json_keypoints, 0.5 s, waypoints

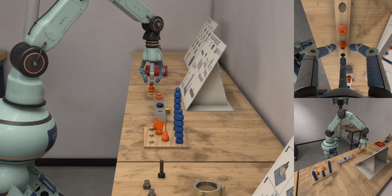R 440 284 932, -1 0 -100, 86 -51 -1, 40, tips 0 -29 147, 24 14 146, -24 14 146. Base. Camera 405 -1854 1410, 1 97 -25, 100 -1 0
{"arm": {"points": [441.7, 284.1, 1051.8, 414.5, 299.5, 932.1, 466.4, 268.6, 931.6], "thumb": [0.0, -28.5, 146.7], "index": [24.1, 13.7, 146.3], "middle": [-24.5, 14.3, 146.3]}, "base": [0.0, 0.0, 0.000]}

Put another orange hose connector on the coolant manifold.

{"arm": {"points": [441.0, 284.0, 1014.5, 415.9, 298.2, 894.8, 463.4, 269.7, 894.3], "thumb": [0.0, -26.0, 146.7], "index": [23.1, 13.2, 146.4], "middle": [-22.7, 13.3, 146.4]}, "base": [0.0, 0.1, 0.000]}
